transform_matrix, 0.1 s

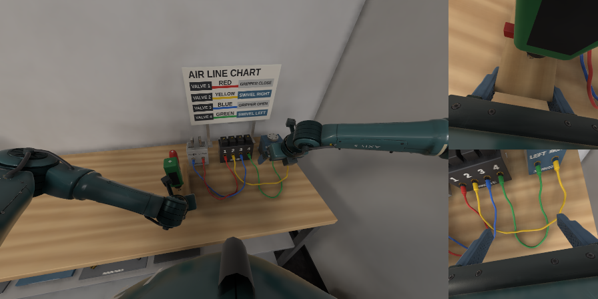R 533 -167 161, 48 10 -87, 20 -98 0, 109. L 412 184 37, 58 19 -79, 32 -95 0, 70. Base. Camera 114 5 561, 76 4 -65, 5 -100 0
right matrix: 0.856 0.204 0.476 0.533 0.178 -0.979 0.099 -0.167 0.486 -0.001 -0.874 0.161; gripper: 0.109
left matrix: 0.750 0.319 0.579 0.412 0.253 -0.948 0.195 0.184 0.611 0.001 -0.792 0.037; gripper: 0.070
base: 0.000 0.000 0.000

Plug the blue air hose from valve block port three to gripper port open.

right matrix: 0.856 0.204 0.475 0.533 0.178 -0.979 0.100 -0.167 0.486 -0.001 -0.874 0.161
left matrix: 0.759 0.307 0.575 0.408 0.244 -0.952 0.187 0.167 0.604 -0.001 -0.797 0.036; gripper: 0.060
base: 0.000 0.000 0.001
